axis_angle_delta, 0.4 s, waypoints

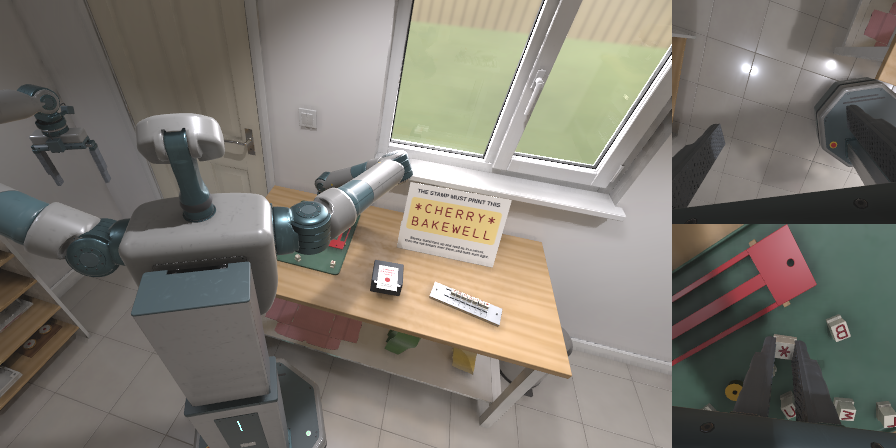R 561 -361 56, 0 0 -100, -44 90 0, 18. L 475 440 456, 0 0 -100, 0 -100 0, 128. Base. Camera -543 -174 1112, 72 -16 -67, -18 -98 4

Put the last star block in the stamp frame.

right position: -9.8 -14.1 2.2; rotation: 0.05 0.05 1.00 6.3; gripper: 0.0
left position: -0.1 -0.1 0.1; rotation: 0.05 -0.99 -0.13 0.1
base: 0.0 0.0 0.0
